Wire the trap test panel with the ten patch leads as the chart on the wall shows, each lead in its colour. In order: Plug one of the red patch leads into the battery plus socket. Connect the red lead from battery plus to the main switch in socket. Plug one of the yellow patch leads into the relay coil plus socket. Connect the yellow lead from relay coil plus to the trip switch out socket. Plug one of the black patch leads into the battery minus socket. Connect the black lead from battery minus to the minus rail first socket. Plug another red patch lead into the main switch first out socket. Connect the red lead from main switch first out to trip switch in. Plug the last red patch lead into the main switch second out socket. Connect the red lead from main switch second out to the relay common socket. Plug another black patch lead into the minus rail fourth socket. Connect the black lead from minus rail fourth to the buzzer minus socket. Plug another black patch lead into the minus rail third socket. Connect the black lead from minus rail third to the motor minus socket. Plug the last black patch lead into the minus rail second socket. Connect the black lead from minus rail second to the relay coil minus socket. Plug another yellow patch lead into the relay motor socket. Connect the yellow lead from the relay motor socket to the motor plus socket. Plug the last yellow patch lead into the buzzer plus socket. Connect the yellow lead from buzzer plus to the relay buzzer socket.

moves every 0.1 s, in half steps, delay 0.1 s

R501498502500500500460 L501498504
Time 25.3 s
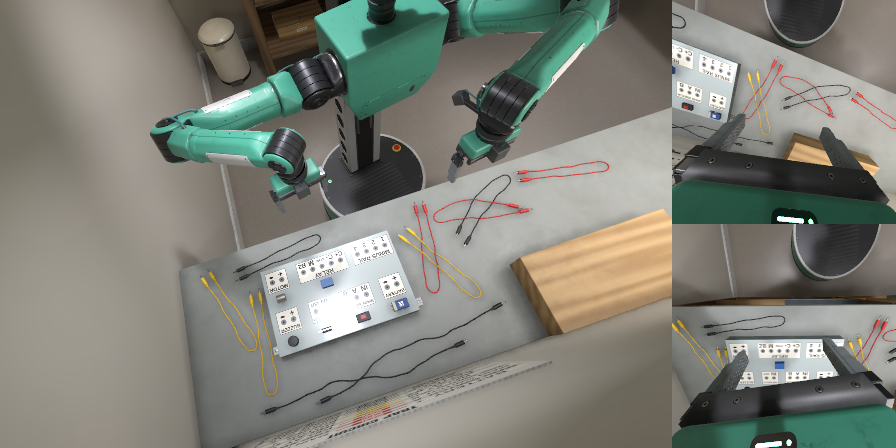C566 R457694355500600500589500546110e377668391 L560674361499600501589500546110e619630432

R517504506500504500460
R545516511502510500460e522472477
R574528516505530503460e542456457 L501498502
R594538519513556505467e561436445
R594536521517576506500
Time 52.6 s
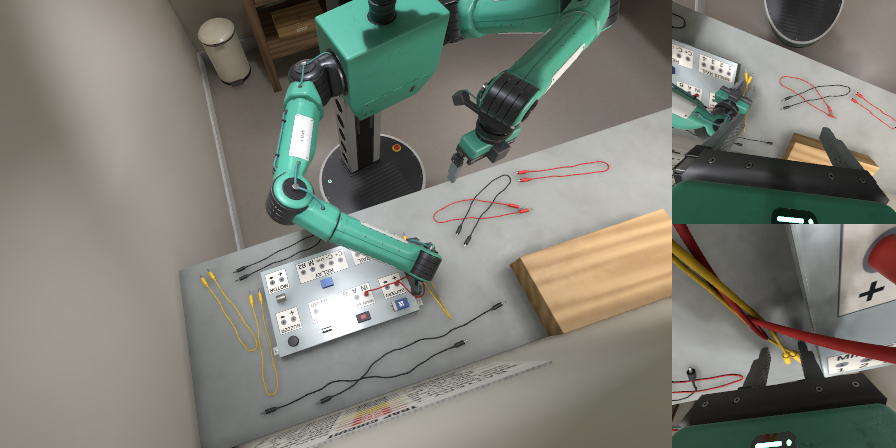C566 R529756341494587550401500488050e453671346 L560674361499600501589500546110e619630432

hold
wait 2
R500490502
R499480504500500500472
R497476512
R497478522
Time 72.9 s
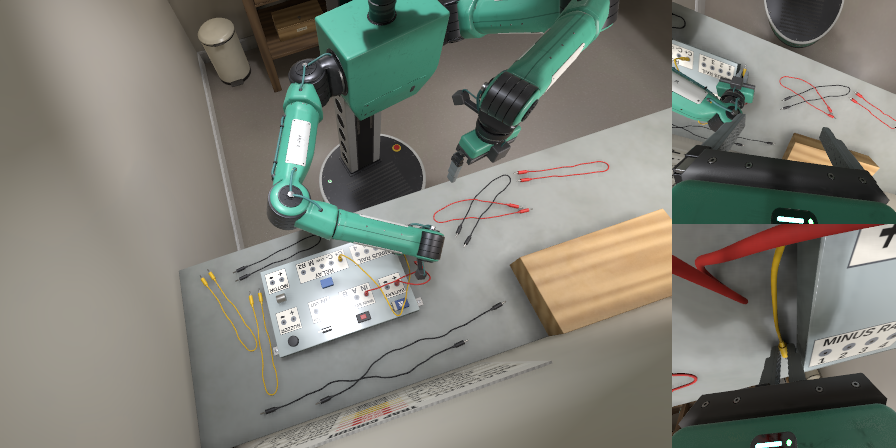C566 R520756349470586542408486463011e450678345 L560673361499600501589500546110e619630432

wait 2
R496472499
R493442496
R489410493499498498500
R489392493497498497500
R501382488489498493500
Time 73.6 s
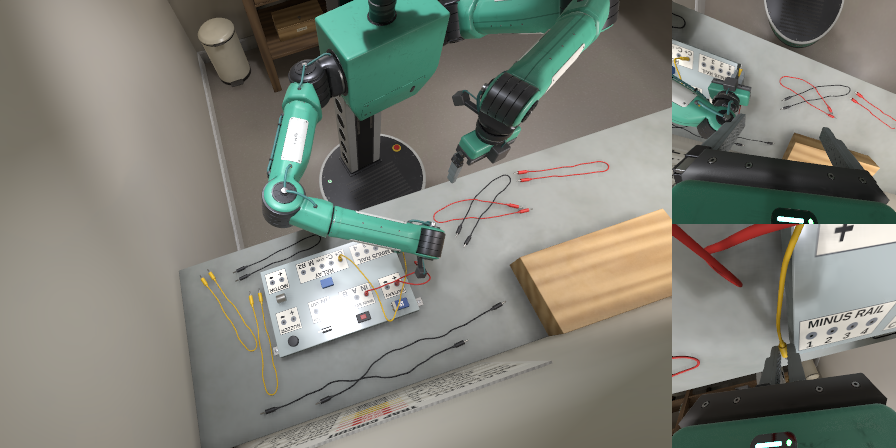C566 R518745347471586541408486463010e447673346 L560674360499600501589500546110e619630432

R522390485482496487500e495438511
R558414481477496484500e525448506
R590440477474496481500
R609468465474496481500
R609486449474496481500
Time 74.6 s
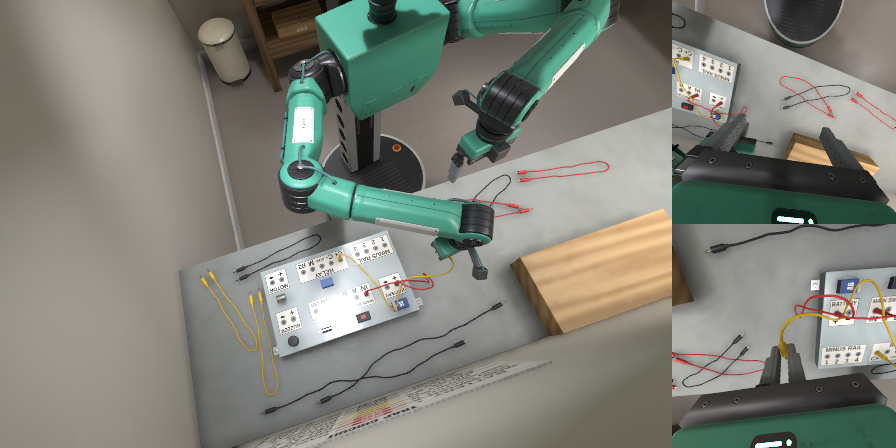C566 R549717320496600502409497459010e463659348 L560674361499600501589500546110e619630432

R468486377471496483500
R442490391473496483500
R422492405473496483500
R404494423471496483500
R393494439471496485500
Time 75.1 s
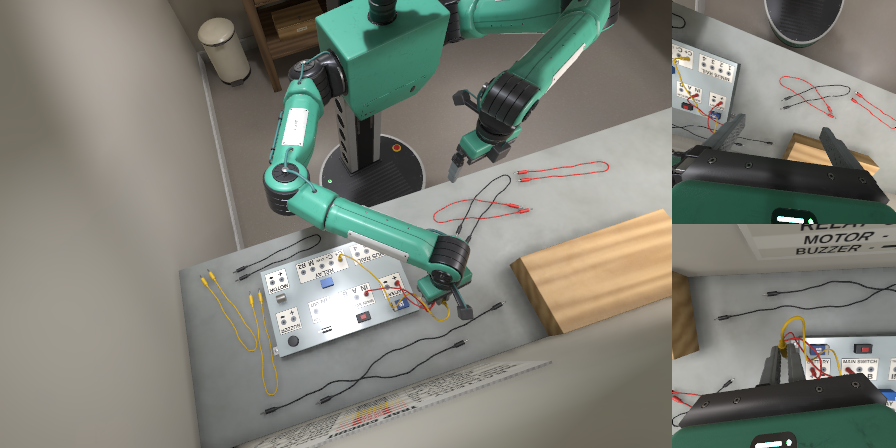C566 R541715292510598481410501456010e451660348 L560674361499600501589500546110e619630432

R391494449473496485500e388518522
R392496455475496486500e390522529
R387498466475496486500e386526538
R381498481473496485500e381534547
R378500501471496485500e373536564
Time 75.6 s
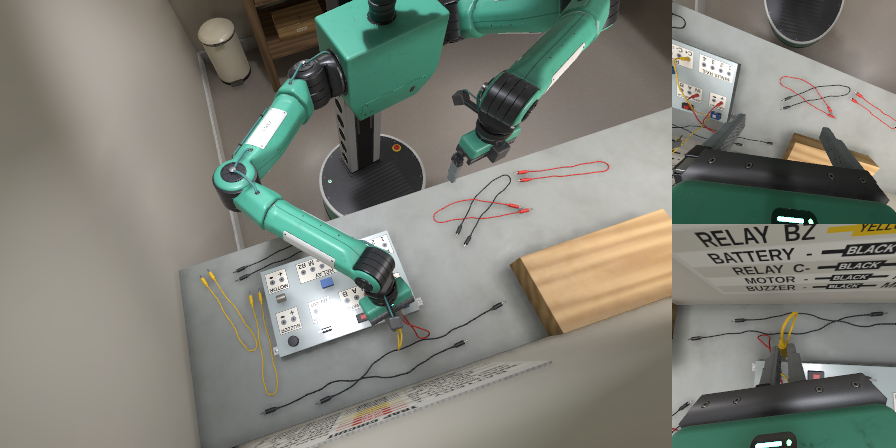C566 R510714275526586456412502452010e420666354 L560674361499600501589500546110e619630432

R377502521471496483500
R382504543471496483500
R390506555471496485500
R397516559471496485500
R406526555473496485500
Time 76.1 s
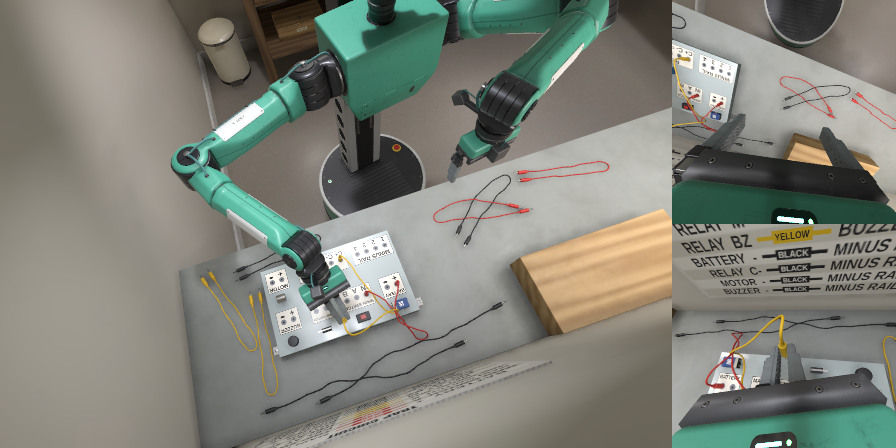C566 R478715282539566436415501448010e386677377 L559673361499600501589500546110e619631432

R427536544478498488500
R450542529483498492500
R468550515491500496500
R476554506
R484552500
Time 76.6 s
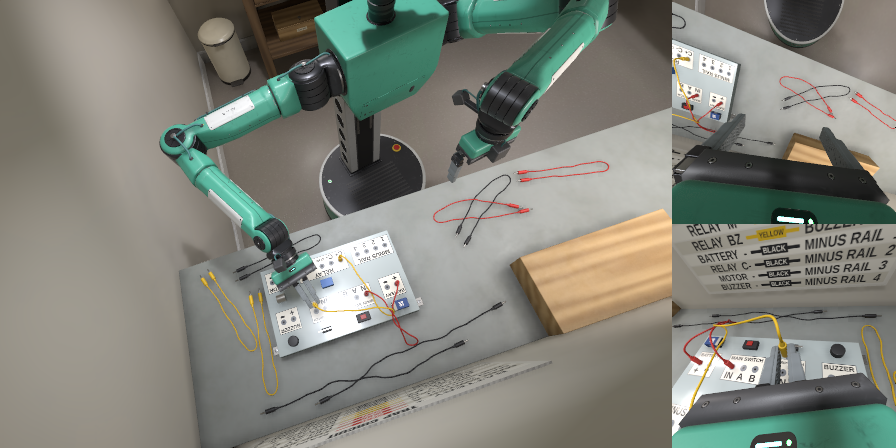C566 R461725292547550427416500446010e371685398 L560673361499600501589500546110e619631432

R490546500
R496536501
R496524499
R498510500
hold
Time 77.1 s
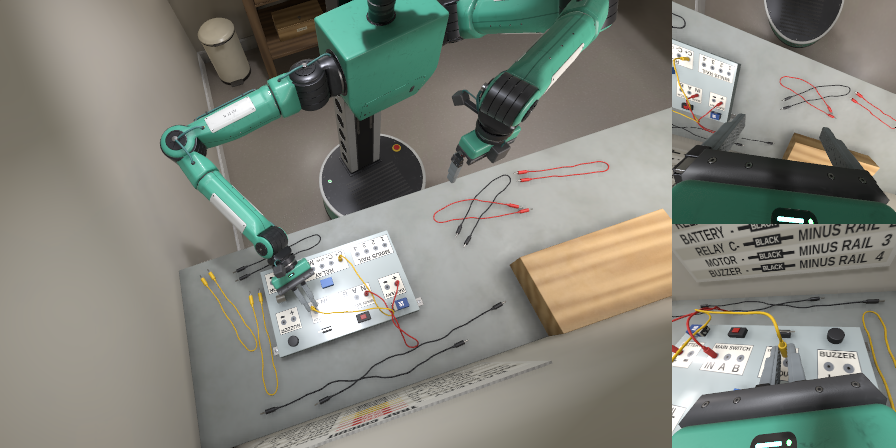C566 R458736292546550427416500446010e371685398 L560674361499600501589500546110e619631432

hold
hold
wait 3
R503502503
R505506503
R505510503
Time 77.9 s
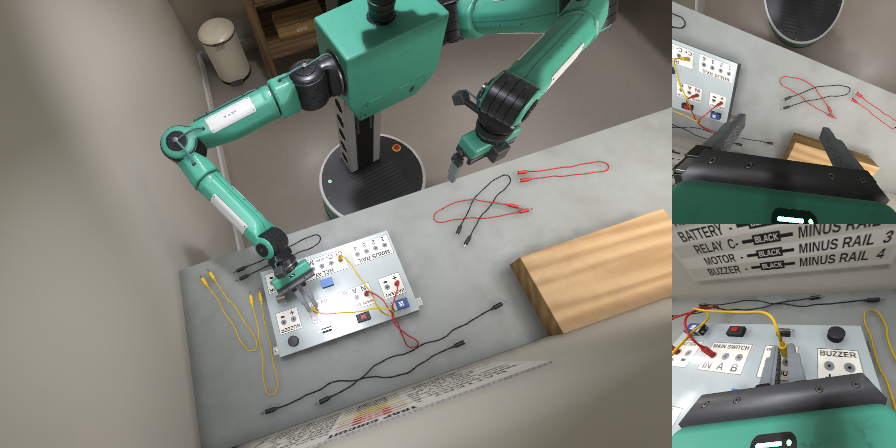C566 R458738291546550427416500446010e371685397 L560673361499600501589500546110e619631432

R503512503
R501512502
R500512502
R500514502
R500518502
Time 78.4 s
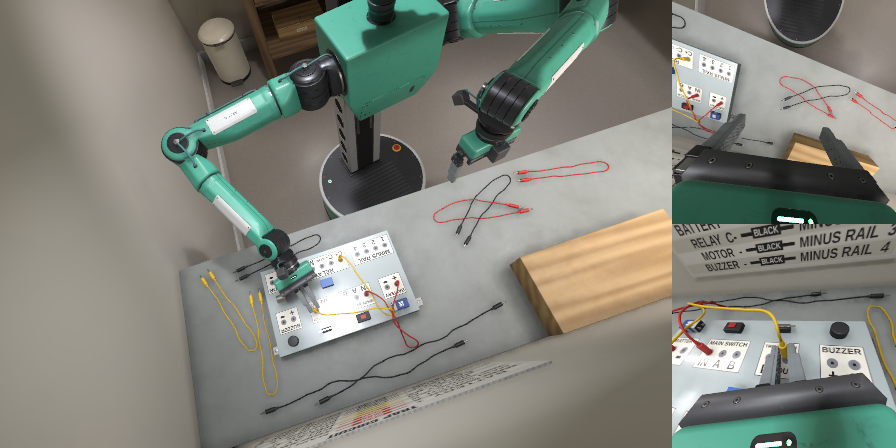C566 R458741291546550427416499446010e372685396 L560673361499600501589500546110e619631432

R501518502
R501520502
R501520502
R501522502
R502522500
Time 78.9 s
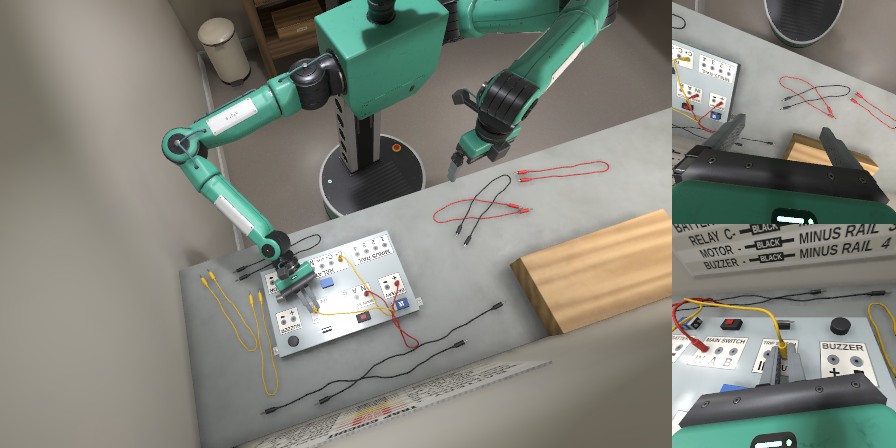C566 R458744292547548426416499446010e373685395 L560673361499600501589500546110e619631432

hold
hold
hold
R501504502
R501496502
hold
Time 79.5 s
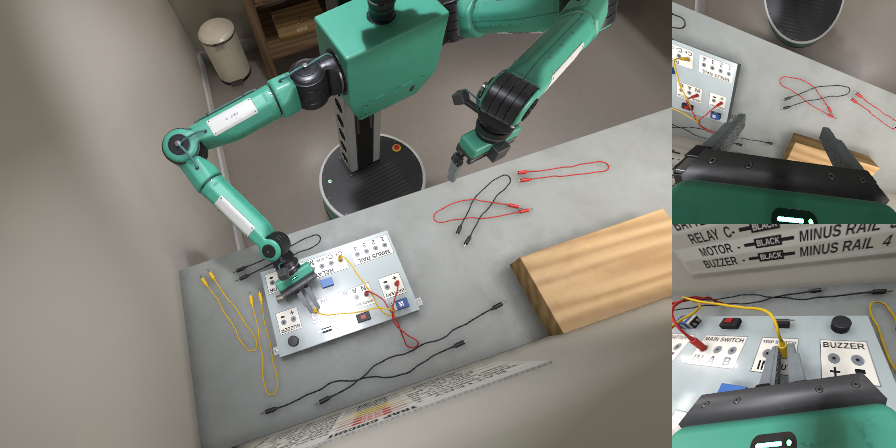C566 R458745291547549426416500446010e373685395 L560674361499600501589500546110e619631432

hold
hold
hold
hold
R501496502500500500510 L532504497500500500460
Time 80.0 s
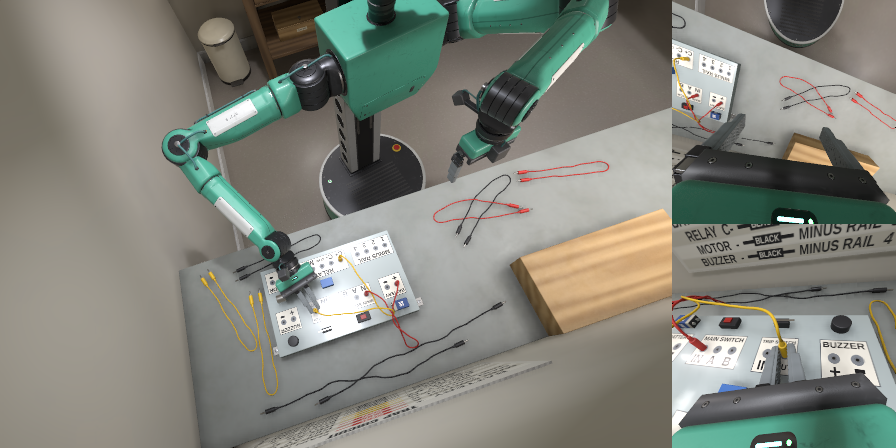C566 R458745291546550427416500446010e373685395 L560673361499600501589500546110e619631432

R501494504500500500507 L564512491500500500460
R497488512 L601518484500500500460
R489482520 L623522479500500500460
R480474532 L633524477500500500460e547530518
R478468540e478506546 L631524477500500500479e541528518
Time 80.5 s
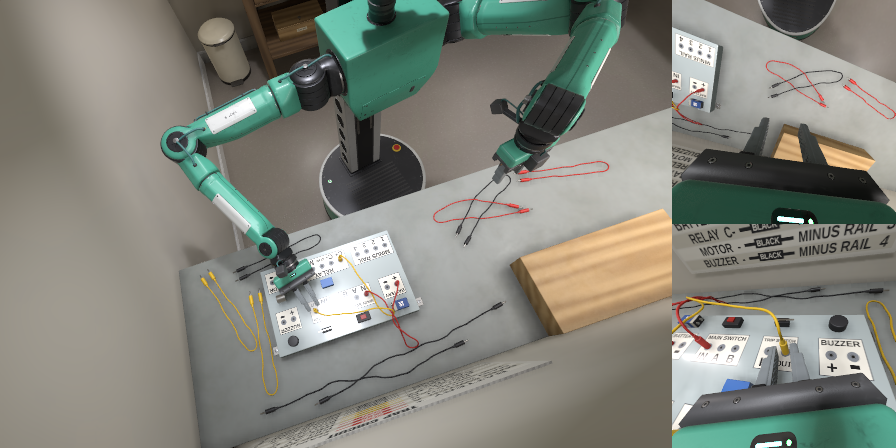C566 R457742294546550427416500446017e371685397 L582678356499600501589500546033e628636435

R475464541 L631524477e534528514
R478462540 L627524478
R480458540 L619522478
R486448540500498502504 L606518481
R503428538498496510500 L581514487
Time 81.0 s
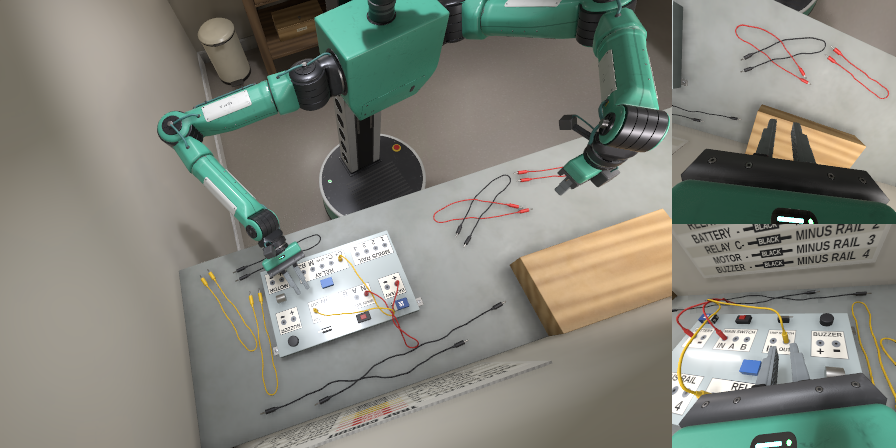C566 R451732304546550427415499447017e365686411 L615684349499600501589500546022e637643439

R525414533492494523500 L555508493
R560428531488488542500 L530504497
R591456531483484560500
R612480531483482568500
R618492533485480568500
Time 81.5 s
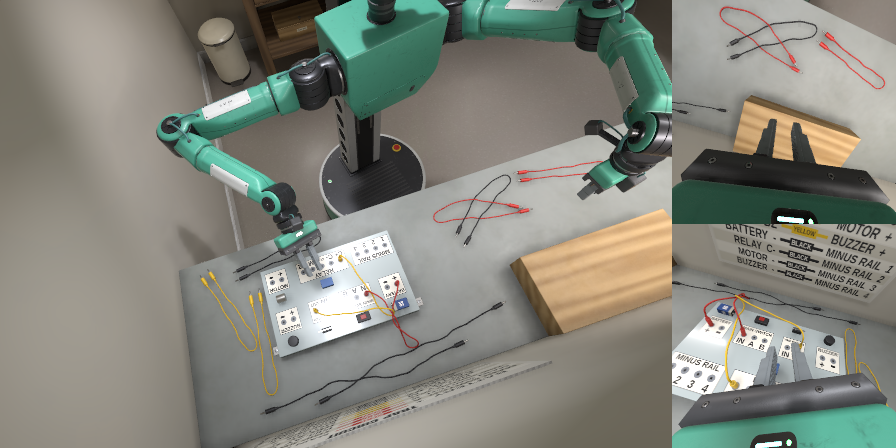C566 R465716312534557425428465440021e367685407 L625686347499600501589500546022e638646439

R621498536490478567500
R622498538492478566500e621468349 L501498504
R624498539496476567500e645460352
R623496536498474567500e662452369
R622500538502474568500e678448387
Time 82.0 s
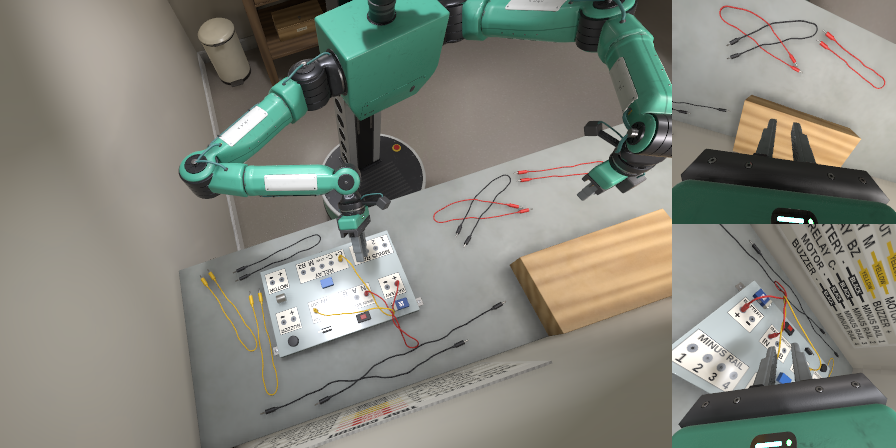C566 R497716321512566426476429433021e394678369 L625686347499600501589500546022e638646439

R622500540506474567500
R622498540509474566500
R622498540511472564500
R626498541515470565500e696436482
R624498541518470562500e693410512
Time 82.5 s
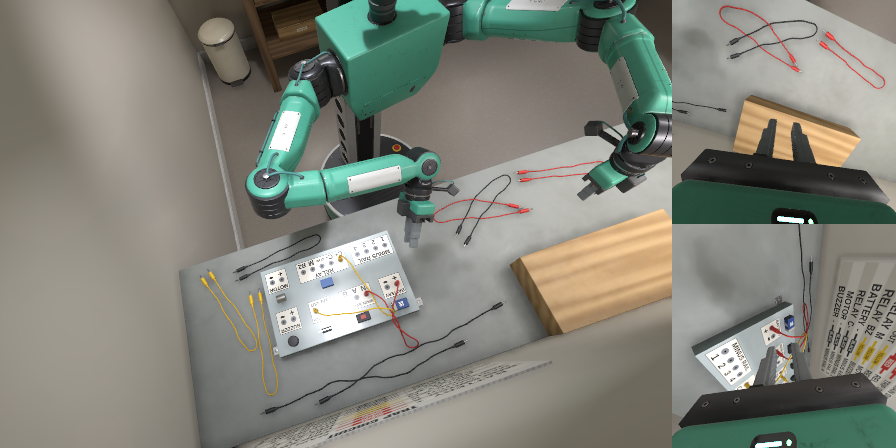C566 R530717330487571431536438430021e443665348 L626686347499600501589500546022e638646439

R622498540520470561500e688404538
R616502539525470560500e676442547
R606514536527472556500e658476551
R597530532527474550500e644500552
R582548526519480533500e618528541
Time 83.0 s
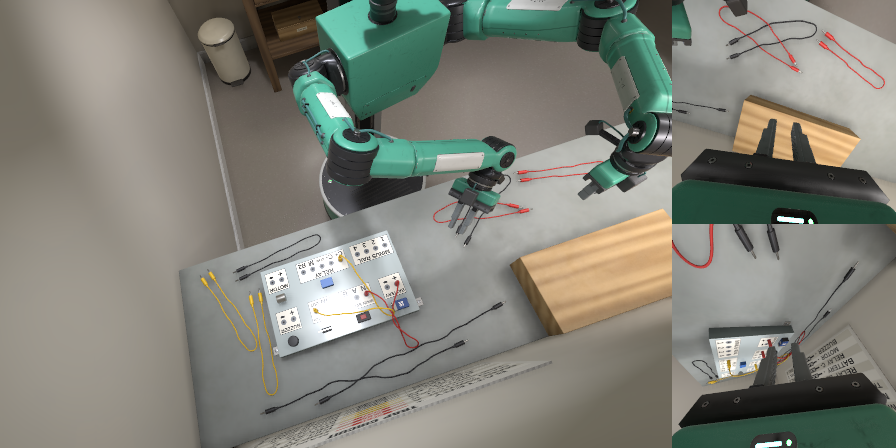C566 R560719340464571440577486437021e490647357 L626687347499600501589500546022e638646439

R567564522512488517500
R546574515
R529574509500498500500
R516560504
R509542504
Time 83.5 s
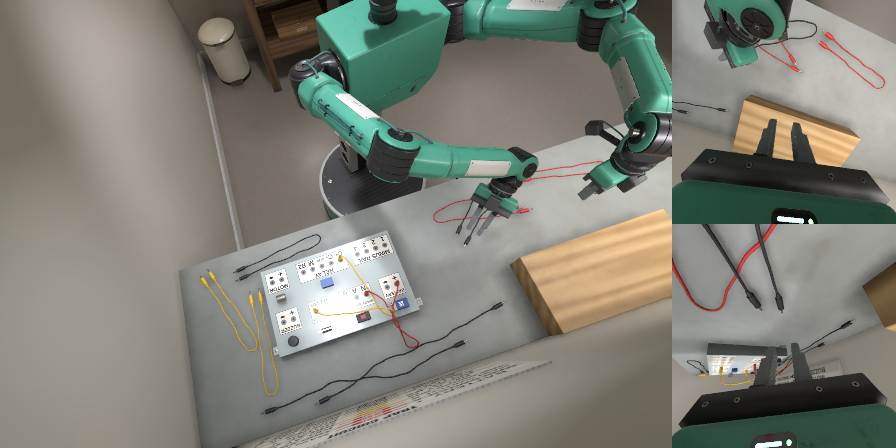C566 R575737344459571442582500443021e513658364 L626687347499600501589500546022e638646439

R503520503500500500500
hold
hold
hold
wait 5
R494498499 L493496502
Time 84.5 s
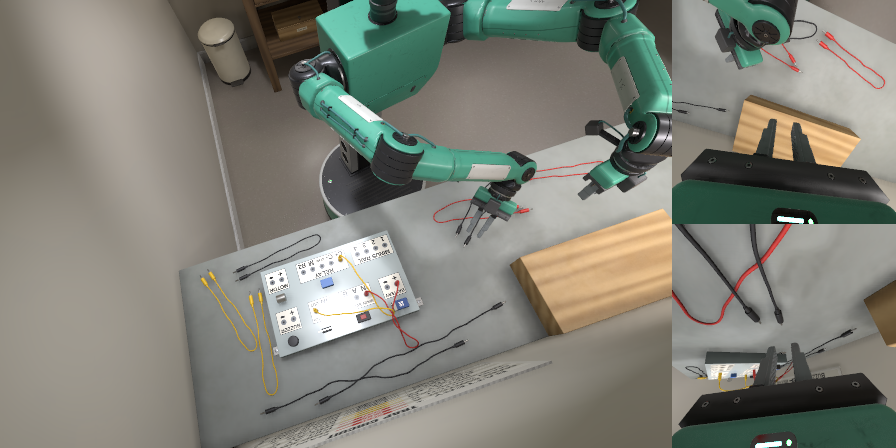C566 R576741344459571442582500443021e515662364 L626687347499600501589500546022e638646439

hold
hold
hold
R498500501
hold
R498516501
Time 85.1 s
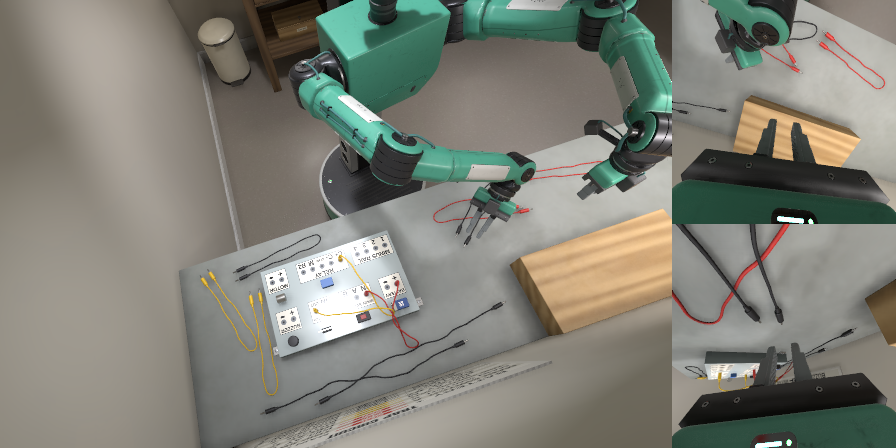C566 R576741344459571442582500443021e515662364 L625686347499600501589500546022e638646439

R498538501
R498550501
R498548501499500498500
R498538501
R498528501
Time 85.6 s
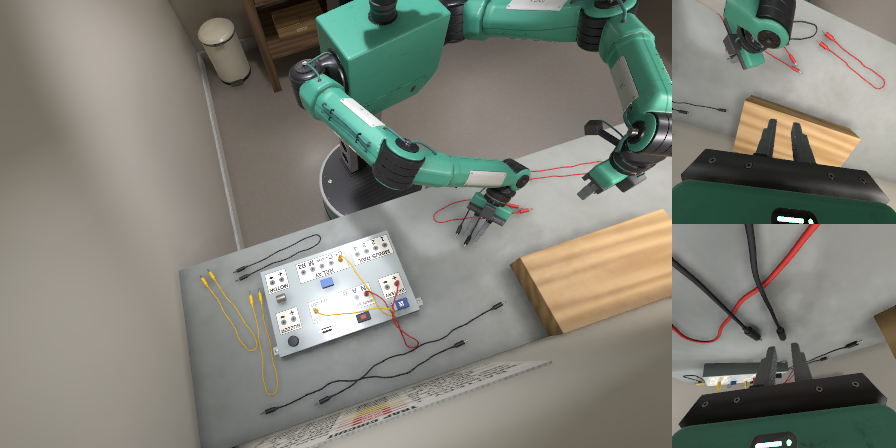C566 R576750344460571442582500443021e516667364 L626686347499600501589500546022e638646439

R498518501
R498512501
R498506501
hold
R498502500502500500478
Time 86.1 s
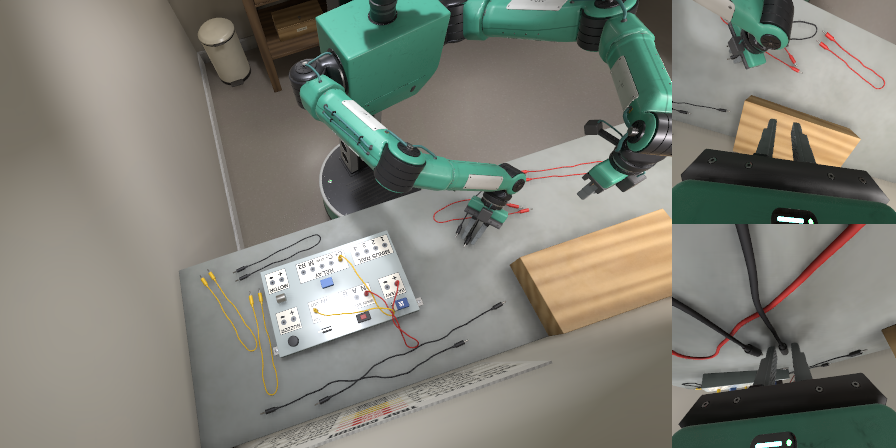C566 R575755344460571442582499443021e517670364 L625686347499600501589500546022e638646439

hold
hold
R498502500
hold
hold
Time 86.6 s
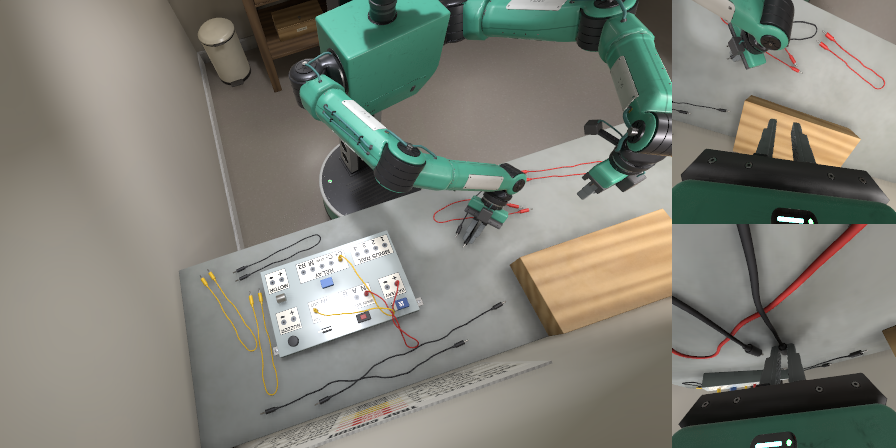C566 R575755344459571442582500443011e517671364 L625686347499600501589500546022e638646439

R494474499
R488444497
R484410496499500498500
R479392493496504493500
R474392488490514473500
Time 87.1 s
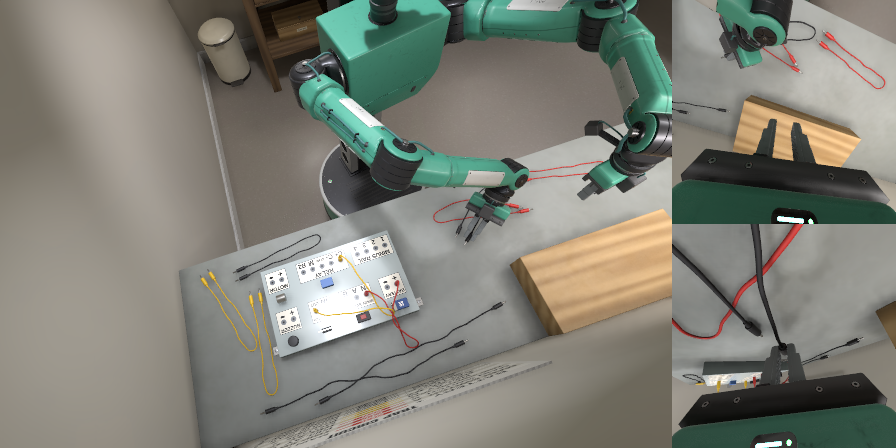C566 R574745343460571442582499443011e514663363 L626686347499600501589500546022e638646439

R465402481485522451500
R453418472484530438500
R441434465486534431500
R428456458489536427500
R420472456493538426500
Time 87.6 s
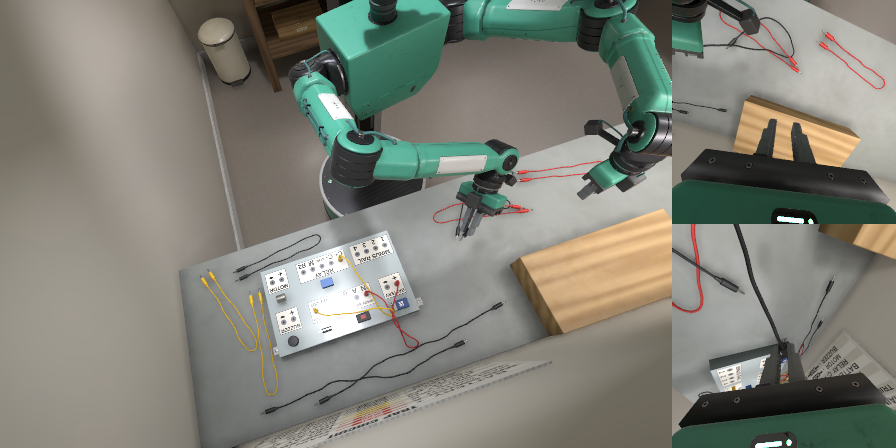C566 R566723338477576440564465431011e488648356 L625686347499600501589500546022e638646439

R415486452499540428500
R413496452505538429500
R411500451509538428500e332554496
R411498453514540427500e332558512
R414498454518538428500e339564526
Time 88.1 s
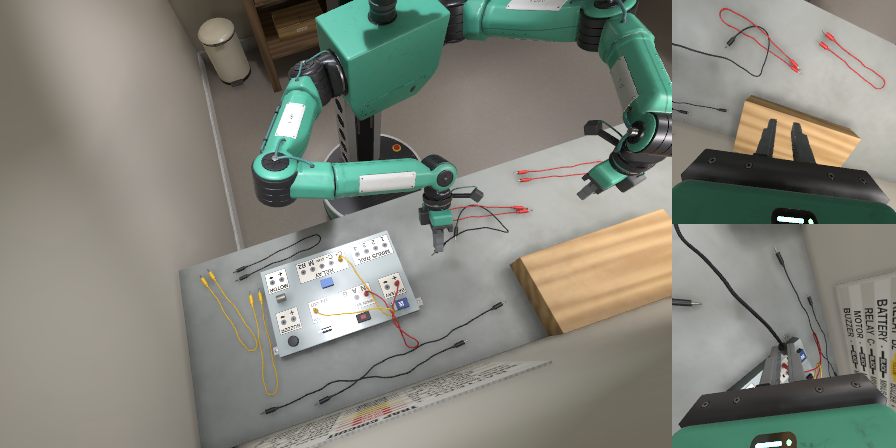C566 R542718325513580441496441419010e444655350 L625686347499600501589500546022e638646439

R416500455521536431500e350566540
R422508458526536434500
R429514464529532439500
R442522469525526448500
R454530476520518462500
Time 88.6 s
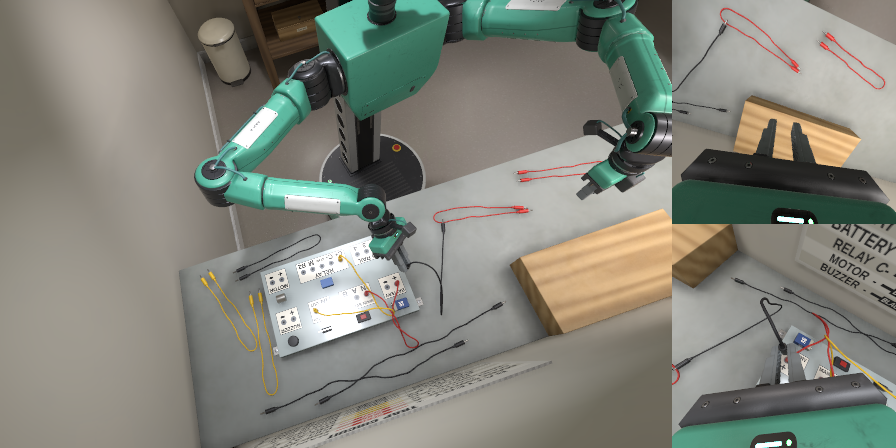C566 R520720313543575449441480422010e407671361 L625686347499600501589500546022e638646439

R465540483512510478500
R472548487506504491500
R483550492e495512503
R491546496e500508498
R494536499e503508497
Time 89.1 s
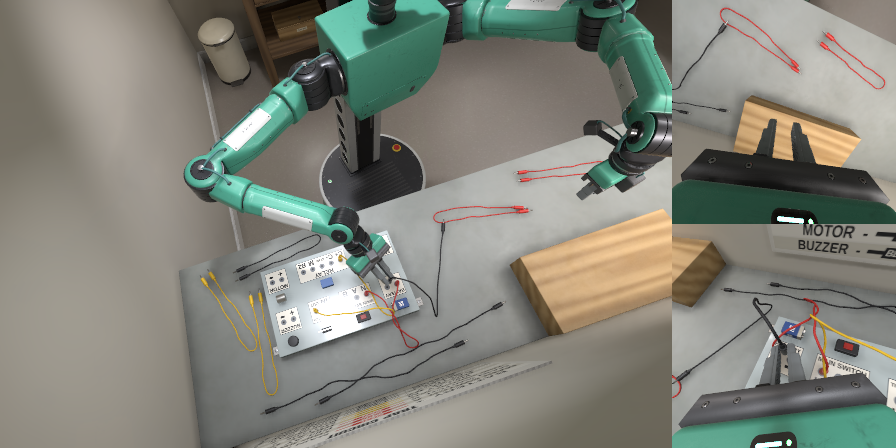C566 R511730308552571452432500427010e396679367 L625686347499600501589500546022e638646439

R496524501
R500512502
hold
hold
hold
